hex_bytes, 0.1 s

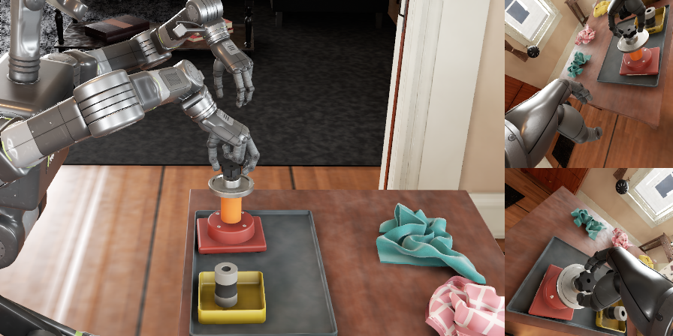R -30 754 1465, 0 100 -1, 100 0 -8, 48, tips 15 15 124, 24 78 126, 6 79 125, -10 40 62, -22 39 57. L -38 705 1744, 0 100 0, -74 0 67, 56, tips 15 -11 125, 23 -82 126, 6 -82 125, -10 -40 66, -22 -39 59. Base. Camera 945, 1 46 89, 100 -2 0

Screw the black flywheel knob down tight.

7FE7FA7FD7FB8025B47F88008008008008008008008008008008008008057F680D800800800800800800690800800800800800800800800800800800800800800800800800800
